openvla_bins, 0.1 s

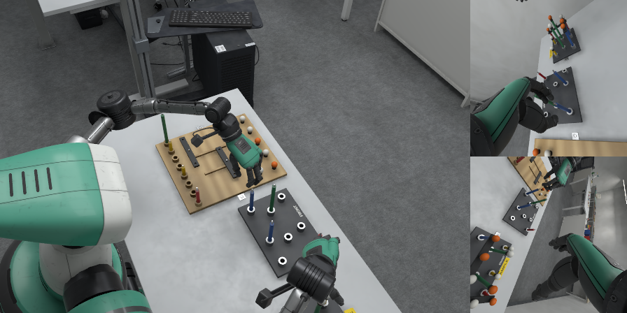R 200 249 936, 53 56 64, -15 -68 72, 96, tips 15 -12 123, 21 106 124, 4 106 125, -13 107 122, -28 104 102. L 27 62 1289, 4 64 76, -73 -51 47, 32, tips 15 -23 124, 24 -70 125, 7 -71 125, -10 -41 66, -21 -39 60. Base. Camera 1211, 1 -63 -78

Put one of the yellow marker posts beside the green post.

128 128 128 128 128 128 255 128 128 128 128 128 128 128 128 128 128 128 128 128 128 128 113 124 138 128 127 128 84 128 128 128 128 128 128 128 128 128 128 128 128 128 128 128 128 128 128
